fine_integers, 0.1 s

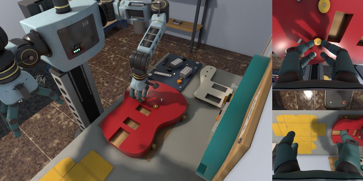R 354 -361 321, 0 0 -100, 0 100 0, 112, tips 19 -66 131, 19 66 131, -19 66 131, -19 -66 131. L 404 29 66, -9 -1 -100, 13 -99 -1, 15, tips 19 16 131, 19 -16 131, -19 -16 131, -19 16 131. Base. Camera 777 -415 684, -47 53 -71, 80 60 -7
35411,-36116,32093,2,-31397,-23,11170,1858,-6592,13113,1857,6575,13119,-1857,6575,13119,-1857,-6578,13118,40410,2938,6566,31307,2105,-1419,1494,1888,1556,13086,1857,-1558,13123,-1857,-1576,13093,-1857,1558,13125,0,0,0

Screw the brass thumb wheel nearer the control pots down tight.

35417,-36132,32062,1,-31400,-33,11170,1858,-6583,13117,1857,6567,13123,-1857,6567,13123,-1857,-6567,13123,40851,1932,6521,28929,11459,-1339,1517,1888,1536,13090,1857,-1617,13075,-1857,-1507,13086,-1857,1514,13085,-3,1,-1
